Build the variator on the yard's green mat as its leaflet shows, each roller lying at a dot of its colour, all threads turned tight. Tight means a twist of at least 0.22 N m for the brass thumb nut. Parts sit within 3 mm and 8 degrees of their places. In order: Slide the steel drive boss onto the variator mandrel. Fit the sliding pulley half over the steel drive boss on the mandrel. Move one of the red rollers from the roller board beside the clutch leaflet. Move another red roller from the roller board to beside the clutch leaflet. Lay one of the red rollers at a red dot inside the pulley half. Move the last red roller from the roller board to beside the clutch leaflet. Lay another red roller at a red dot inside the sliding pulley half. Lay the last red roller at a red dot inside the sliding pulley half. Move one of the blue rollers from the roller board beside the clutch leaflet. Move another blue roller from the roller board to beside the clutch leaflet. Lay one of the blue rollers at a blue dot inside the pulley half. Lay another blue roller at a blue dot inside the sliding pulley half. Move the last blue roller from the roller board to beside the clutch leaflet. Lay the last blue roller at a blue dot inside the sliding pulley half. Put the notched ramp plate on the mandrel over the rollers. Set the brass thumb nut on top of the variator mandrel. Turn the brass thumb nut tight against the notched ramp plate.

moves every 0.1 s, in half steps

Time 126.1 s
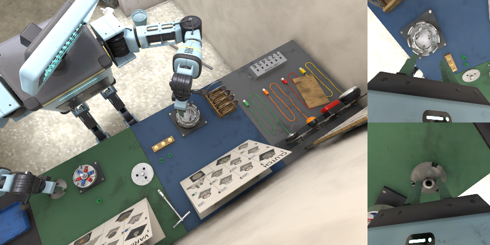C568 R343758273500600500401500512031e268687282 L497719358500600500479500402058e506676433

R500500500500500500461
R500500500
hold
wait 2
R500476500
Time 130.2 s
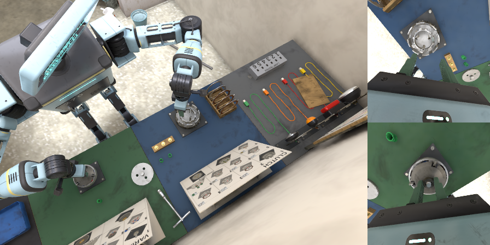C568 R379744286500600500400500495027e306694264 L497719358500600500479500402058e506675433

hold
hold
hold
hold
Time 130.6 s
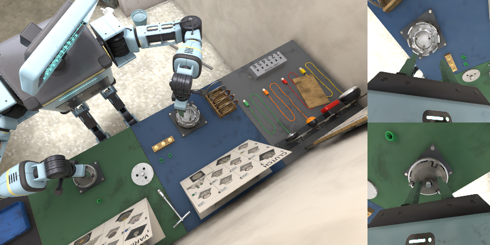C568 R379744286500600500400500495043e305694264 L497719358500600500479500402058e506675433

hold
hold
R500474500
R498446496
R488426478e486460498
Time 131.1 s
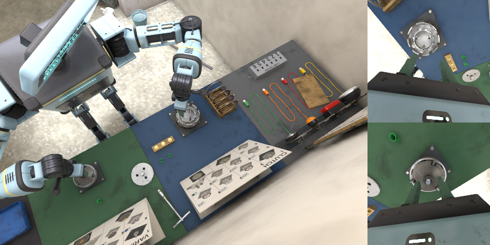C568 R379738286500600500400500495043e306692264 L497719358500600500479500402058e506675433

R476420458e468454502
R462432438500506500500
R452454422502514500504
R446478412500522500500
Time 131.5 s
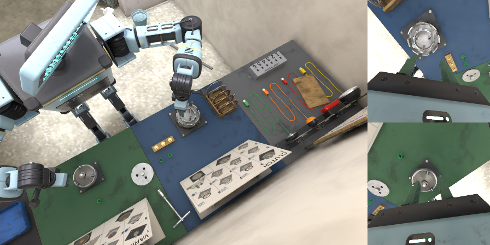C568 R371724273500600500400500500043e296684266 L497719358500600500479500402058e506676433

R442496408500526500506
R442500408500526500500
R444500406500526500503
R444502408498526502500
